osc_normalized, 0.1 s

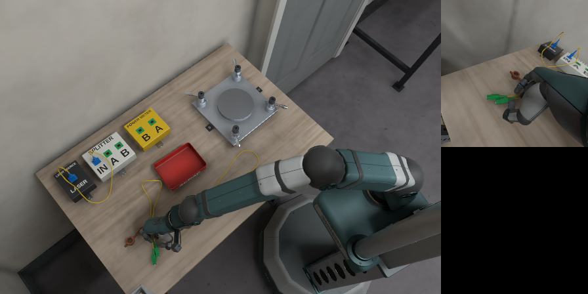R 231 685 30, -36 17 -92, 74 65 -17, 12, tips 18 28 107, 17 66 108, 7 43 74. Base. Camera -10 668 1199, 35 -24 -91, -45 -89 6

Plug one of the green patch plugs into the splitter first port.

[-0.059, 0.039, -0.020, 0.000, 0.000, 0.028, 0.75, 0.000, 0.000, 0.000, 0.000, 0.000, 0.000, 0.000, 0.000, 0.000, 0.000, 0.000, 0.000]
